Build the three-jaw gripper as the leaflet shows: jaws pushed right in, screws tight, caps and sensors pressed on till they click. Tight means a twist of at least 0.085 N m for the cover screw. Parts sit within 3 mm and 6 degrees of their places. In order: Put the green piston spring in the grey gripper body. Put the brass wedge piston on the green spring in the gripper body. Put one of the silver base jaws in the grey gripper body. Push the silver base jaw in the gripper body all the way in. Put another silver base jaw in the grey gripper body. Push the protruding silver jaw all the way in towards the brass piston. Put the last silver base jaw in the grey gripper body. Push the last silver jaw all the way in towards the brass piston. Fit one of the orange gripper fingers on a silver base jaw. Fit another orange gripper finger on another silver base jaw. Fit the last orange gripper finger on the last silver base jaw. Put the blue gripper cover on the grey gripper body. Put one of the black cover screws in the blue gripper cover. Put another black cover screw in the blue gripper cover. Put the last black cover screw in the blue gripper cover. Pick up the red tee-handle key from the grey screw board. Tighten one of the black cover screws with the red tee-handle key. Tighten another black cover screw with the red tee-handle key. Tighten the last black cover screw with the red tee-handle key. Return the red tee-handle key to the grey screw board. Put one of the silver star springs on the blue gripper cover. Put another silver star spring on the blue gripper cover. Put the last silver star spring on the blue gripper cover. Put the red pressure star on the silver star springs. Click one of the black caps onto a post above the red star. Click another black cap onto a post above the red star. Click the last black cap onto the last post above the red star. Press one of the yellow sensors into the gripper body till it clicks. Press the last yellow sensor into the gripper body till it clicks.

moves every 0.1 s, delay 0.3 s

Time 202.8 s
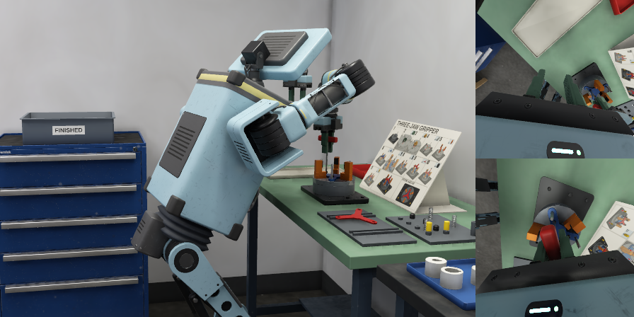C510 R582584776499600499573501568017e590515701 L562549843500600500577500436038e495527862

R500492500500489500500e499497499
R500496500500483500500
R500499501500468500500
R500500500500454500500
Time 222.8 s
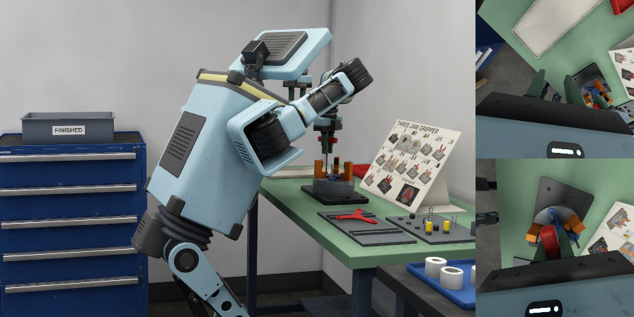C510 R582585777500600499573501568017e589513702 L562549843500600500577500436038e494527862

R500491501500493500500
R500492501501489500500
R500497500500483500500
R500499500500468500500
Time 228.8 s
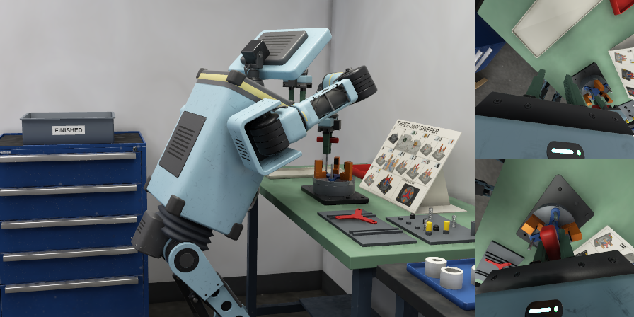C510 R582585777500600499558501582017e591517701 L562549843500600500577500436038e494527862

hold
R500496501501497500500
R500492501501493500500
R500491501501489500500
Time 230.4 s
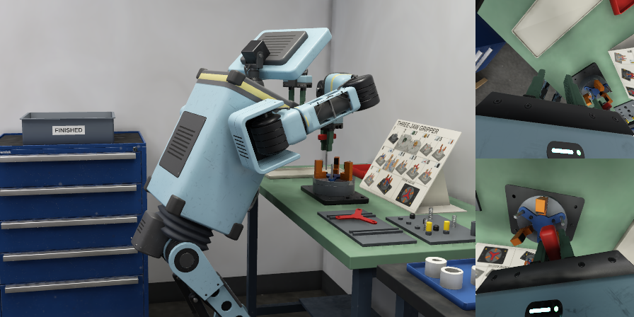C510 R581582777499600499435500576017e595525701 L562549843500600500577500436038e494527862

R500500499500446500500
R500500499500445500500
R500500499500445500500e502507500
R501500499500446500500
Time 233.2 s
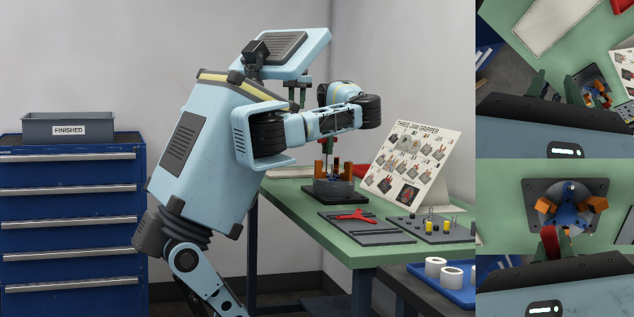C510 R582585776500600500523500403017e599538701 L562549843500600500577500436038e494527862

R498502501500560501500
R499502501500559501500
R499501501500559500500
R499501501501559500500e498490499
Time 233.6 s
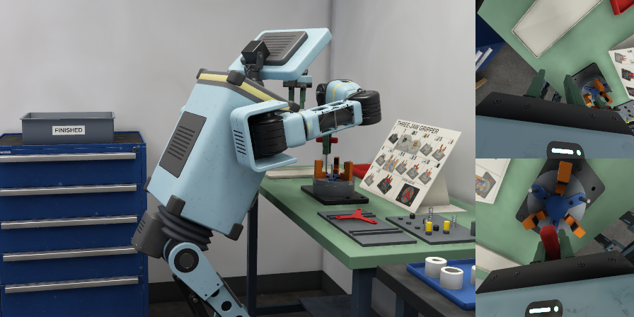C510 R582585776500600500449500414017e598536701 L562549843500600500577500436038e495527862

R499501502501559500500
R499501502500559500500
R500501502500559500500
R500501502501559500500
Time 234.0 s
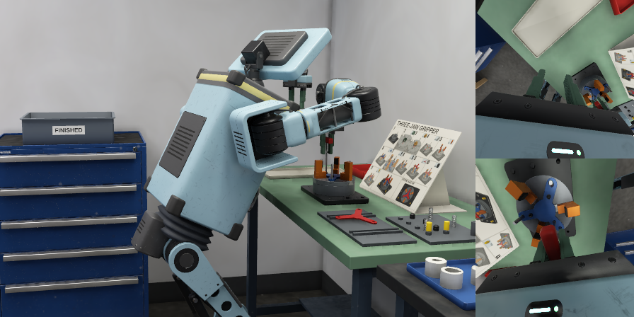C510 R581585776500600499401500486017e598533701 L562549843500600500577500436038e494527862

R500501501501559500500e497490499
R500501501501559500500
R501501501501558500500
R501501501501559500500e495487500
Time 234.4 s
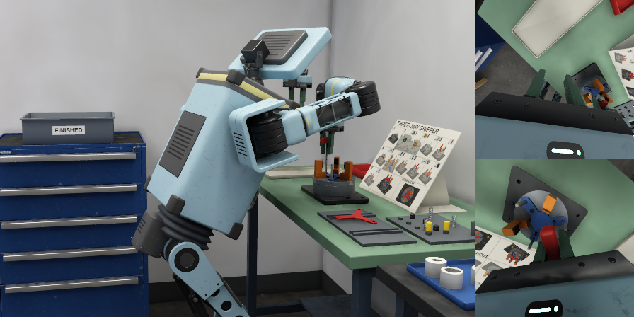C510 R582585777500600499426501568017e596529701 L562549843500600500577500436038e494527862

R501501501501559500500
R501501501500559500500
R501501501500555500500
R500501501501534500500
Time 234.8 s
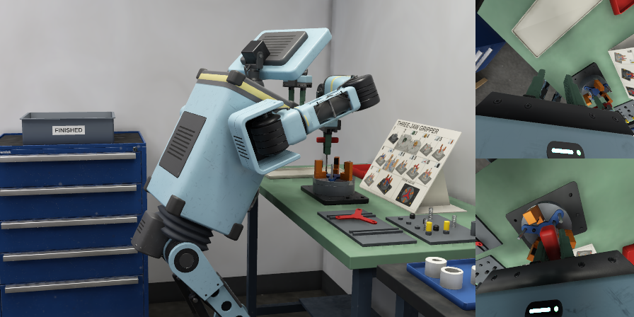C510 R582585777500600499506501600017e595524701 L562549843500600500577500436038e494527862

R500501501501512500500
hold
hold
R500496501501497500500
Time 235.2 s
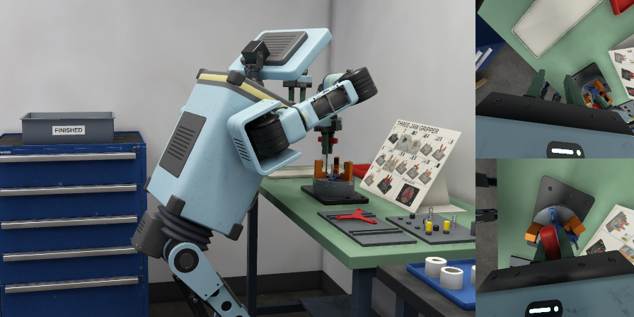C510 R582585777499600499571501570017e592520701 L562549843500600500577500436038e495527862

R500492501501493500500
R500491501500489500500
R500495500500483500500
R500499500500466500500
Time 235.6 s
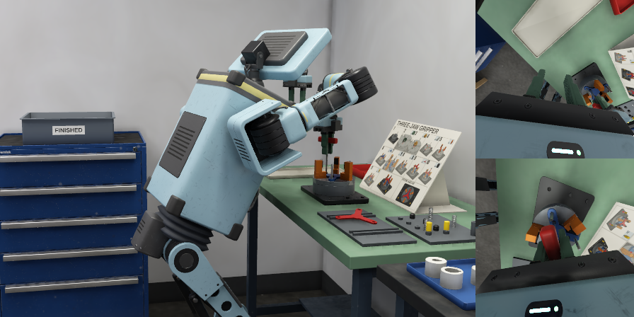C510 R582584777499600499570501571017e592519701 L562549843500600500577500436038e495527862

R500500500500449500500
R499500500500442500500
R499500500500442500500
R499501500500442500500e503508501
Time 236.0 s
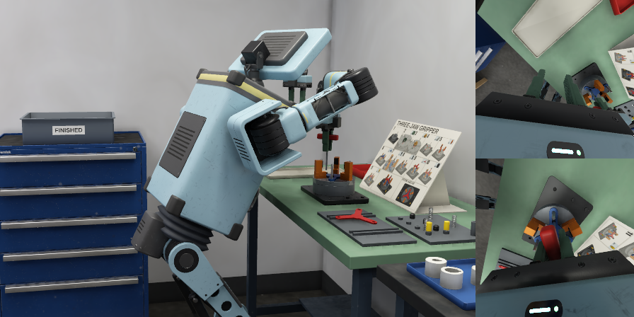C510 R582582777499600500547501589017e593521701 L562549843500600500577500436038e494527862

R499500500500441500500
R498500500500441500500
R499501499500443500500
R500500499500452500500
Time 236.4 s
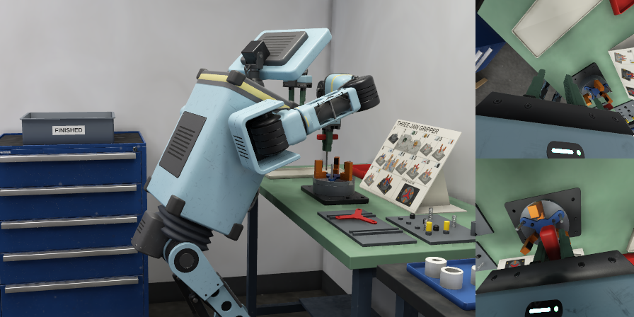C510 R582582777499600499462500593017e595526701 L562549843500600500577500436038e494527862

R500500499500465500500
R499500500500482500500
R500500500500494500500
hold
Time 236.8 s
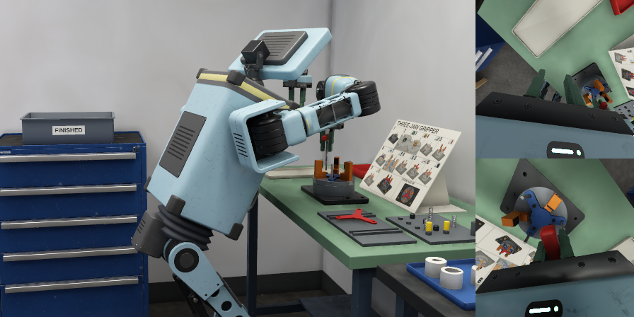C510 R581582777499600499407500536017e597530701 L562549843500600500577500436038e494527862

hold
hold
hold
hold
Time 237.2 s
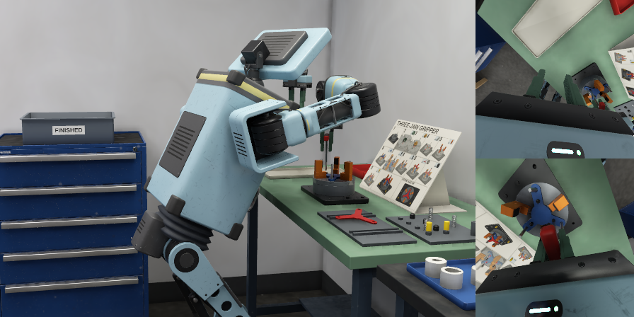C510 R581583777499600499402499520017e597531701 L562549843500600500577500436038e494527862

R500501499
hold
R500503499
R500504500
R500505500
R500506500
hold
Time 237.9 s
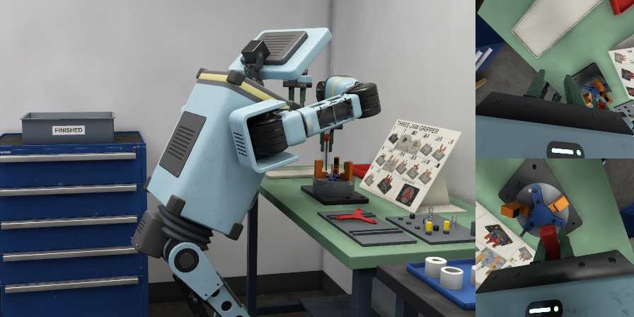C510 R581583776499600499402499520017e597531701 L562549843500600500577500436038e494527862

hold
hold
R500501501500517500505
R500501501501534500500
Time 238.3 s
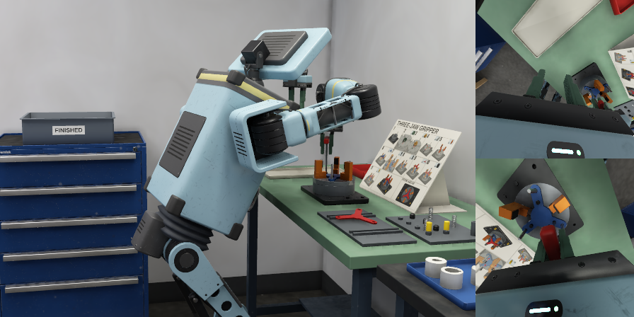C510 R581585776500600499402500520017e597532701 L562549843500600500577500436038e494527862

R500501501501541500500
R500501501500542500500
R501501501500542500500e497491500
R501501501500539500500
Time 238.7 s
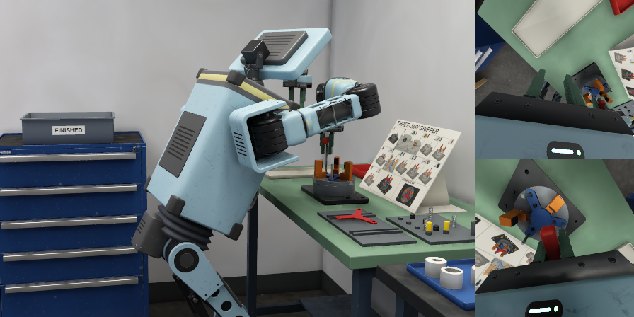C510 R581585776500600499410500544018e597531701 L562549843500600500577500436038e494527862

R500501500500525500500
hold
hold
R500501501
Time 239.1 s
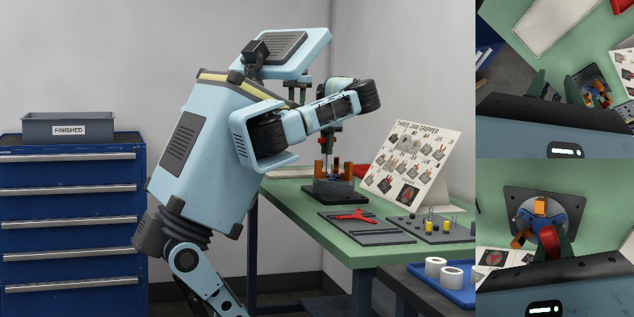C510 R582585776500600499455500589018e596527701 L562549843500600500577500436038e494527862

R500501501500503500500
R500501501500512500500
R500501501500521500500
R500501501500516500505
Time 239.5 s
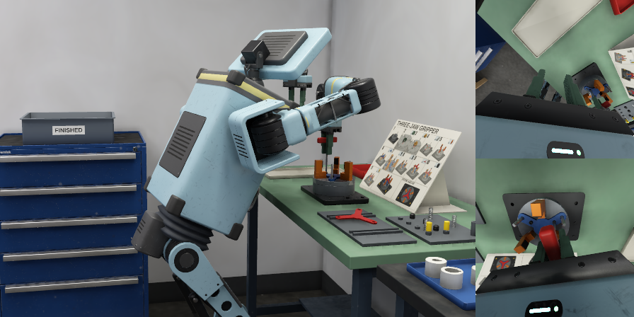C510 R582585776500600500459500591018e596527701 L562549843500600500577500436038e494527862

R500501501500507500500
R500501501500503500505
hold
hold
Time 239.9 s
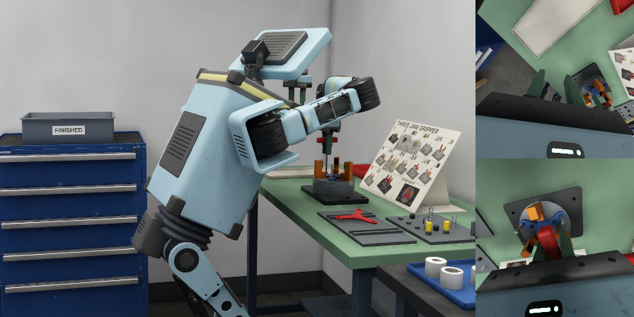C510 R582585776500600499477501597019e596526701 L562549843500600500577500436038e494527862

hold
R500500501500489500500
R499500500500480500500
R500499500500485500500
R500499501500494500505
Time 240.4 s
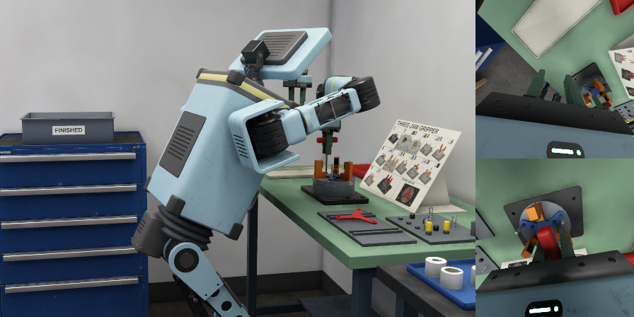C510 R582585776500600499471501596018e596527701 L562549843500600500577500436038e494527862

hold
hold
R500500500
hold
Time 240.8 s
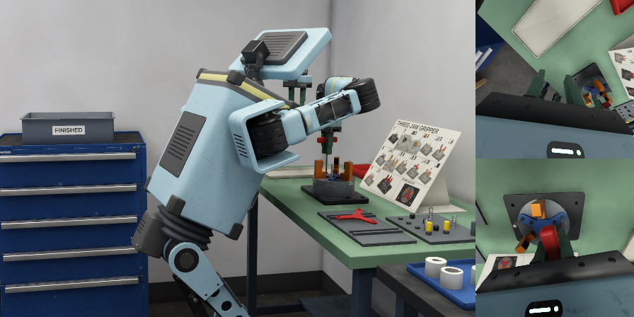C510 R582585777500600499459501591018e596527701 L562549843500600500577500436038e494527862

R500500500501500500500
hold
hold
R500500501500500500490
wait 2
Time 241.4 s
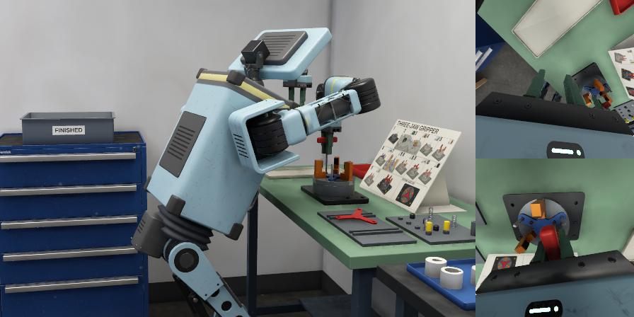C510 R582585776500600499459500591018e596527701 L562549843500600500577500436038e494527862

hold
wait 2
R500488500
R500476500501499500500
R500467500501495500500
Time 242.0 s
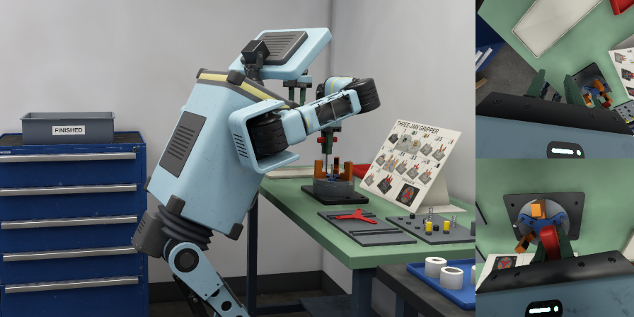C510 R582585776500600499459501591017e596527701 L562549843500600500577500436038e494527862

R501466499500489501500
R503473498499475500500
R505484498499461500500
R507493498500452500500
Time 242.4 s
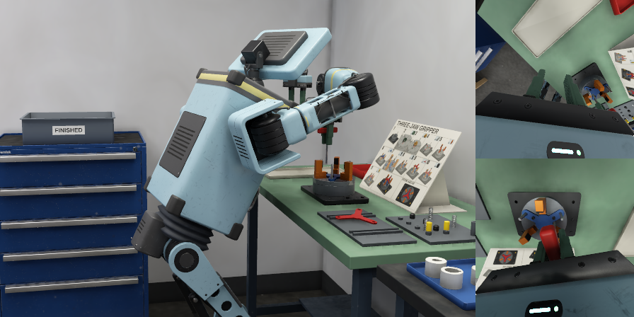C510 R582574777500600500454500589017e595524700 L562549843500600500577500436038e494527862

R508498498500448500500
R508500497500447500500
R507500497500446500500e504508498
R507500498500446500500e503506497
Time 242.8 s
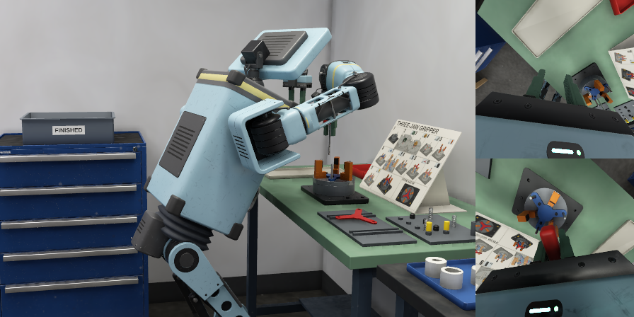C510 R584568776499600500412499547017e595523700 L562549843500600500577500436038e494527862

R507500498500446500500
R507500498500447500500
R507500497500446500500
R507501497500446500500
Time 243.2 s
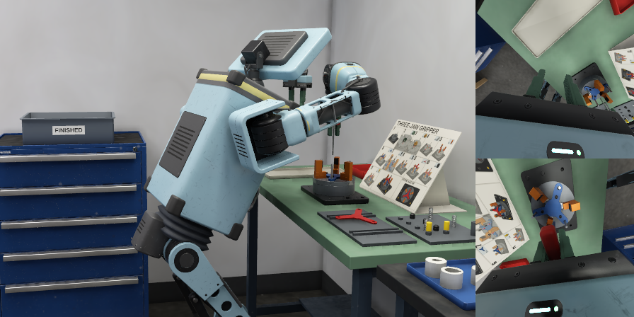C510 R587568775499600500405499469017e596527699 L562549843500600500577500436038e494527862

R507500498500446500500
R507500498500446500500
R507500497500446500500
R508500497500446500500
